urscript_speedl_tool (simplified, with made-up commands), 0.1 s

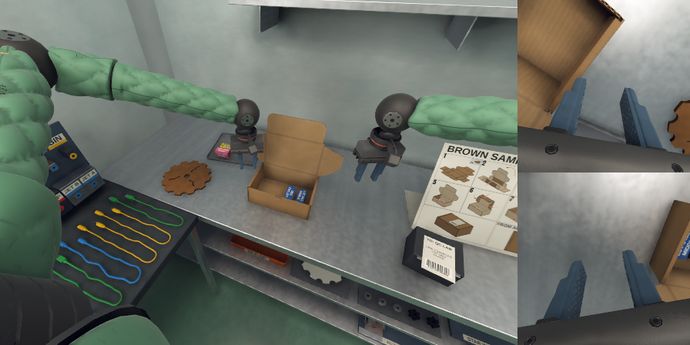R 321 453 461, 0 100 0, -100 0 -5, 40. L -41 528 600, 0 100 0, -100 0 -5, 37. Base. Camera 658, 0 69 73, 100 0 0

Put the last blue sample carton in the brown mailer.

right: speedl(in_tool([0.000, 0.000, 0.000, 0.00, 0.00, 0.00]), a=5)
right: rq_move(163)
left: speedl(in_tool([-0.107, 0.210, -0.002, 0.01, 0.01, -0.60]), a=5)
left: rq_move(169)
set_base([0.000, 0.000, 0.00])
